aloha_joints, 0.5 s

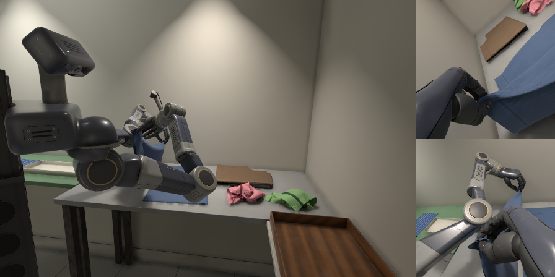R joints 6 72 -47 94 91 -70 52, 350 170 1076, -62 58 -52, 68 73 -1, 0, tips 15 44 122, 23 58 126, 4 57 126, -12 50 122, -28 52 109. L joints 23 84 53 37 -8 -106 -85, 616 439 939, 14 -10 -99, -69 71 -17, 0, tips 15 -45 122, 16 -59 126, 4 -57 125, -13 -51 122, -27 -54 110. Torso joints 452. Base. Camera -60 -797 1259, 63 75 -21, 77 -64 2
[0.401, 1.474, 0.933, 0.649, -0.131, -1.855, -1.488, 0.00, 0.015, -0.045, 0.122, 0.016, -0.059, 0.126, 0.004, -0.057, 0.125, -0.013, -0.051, 0.122, -0.027, -0.054, 0.110, 0.099, 1.256, -0.813, 1.643, 1.585, -1.229, 0.913, 0.00, 0.015, 0.044, 0.122, 0.023, 0.058, 0.126, 0.004, 0.057, 0.126, -0.012, 0.050, 0.122, -0.028, 0.052, 0.109, 0.452, 0.000, 0.000, 0.000]

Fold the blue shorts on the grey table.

[0.401, 1.474, 0.933, 0.649, -0.131, -1.856, -1.488, 0.00, 0.020, -0.074, 0.105, 0.020, -0.037, 0.116, 0.005, -0.048, 0.121, -0.013, -0.051, 0.122, -0.027, -0.054, 0.110, 0.099, 1.256, -0.813, 1.643, 1.586, -1.229, 0.913, 0.00, 0.020, 0.074, 0.106, 0.020, 0.036, 0.116, 0.005, 0.045, 0.120, -0.012, 0.051, 0.122, -0.028, 0.052, 0.109, 0.452, 0.000, 0.000, 0.000]
